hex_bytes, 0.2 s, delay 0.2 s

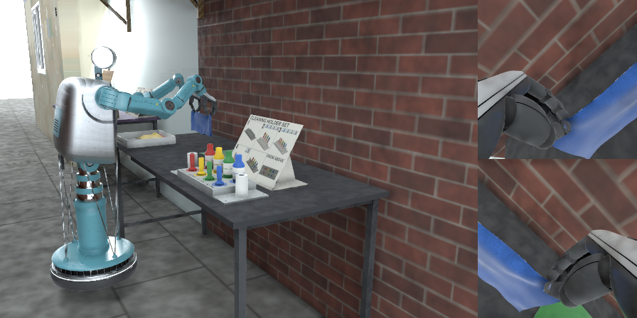R -175 318 2608, -1 100 -1, 86 1 51, 1, tips 16 41 123, 20 57 125, 4 55 124. L -276 318 2779, -1 100 -1, -86 -1 -51, 0, tips 17 -42 122, 22 -58 124, 5 -55 123. Base. Camera 532, 0 22 98, 100 0 0

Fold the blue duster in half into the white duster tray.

8008057FC800800800FFF800800800800800800800800800800800800800800800FFF8008008008008008008008008006A09E07FA
